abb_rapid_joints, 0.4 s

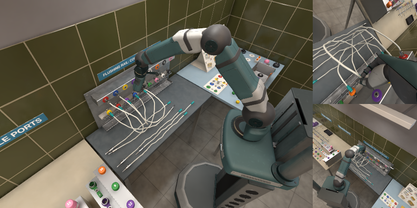R joints 14 38 88 41 -86, 613 -174 280, -3 -61 -79, 38 73 -58, 0, tips 16 39 124, 17 57 125, 6 45 62. Torso joints 790. Base. Camera 335 516 983, 18 -63 -75, -96 -28 1
MoveAbsJ [14.3,38.4,88.5,40.7,-85.7], vmax, fine, tool0;
g_MoveTo 0.0;
Set_thumb [15.6,38.9,124.0];
Set_index [16.7,56.9,125.2];
Set_middle [6.4,44.8,62.4];
Set_torso [789.8];
Set_base [0.0,0.0,0.0];

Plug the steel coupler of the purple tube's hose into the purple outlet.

MoveAbsJ [14.7,38.9,87.4,39.9,-83.9], vmax, fine, tool0;
Set_thumb [16.1,47.9,121.0];
Set_index [17.9,48.5,122.1];
Set_middle [6.4,44.9,62.4];
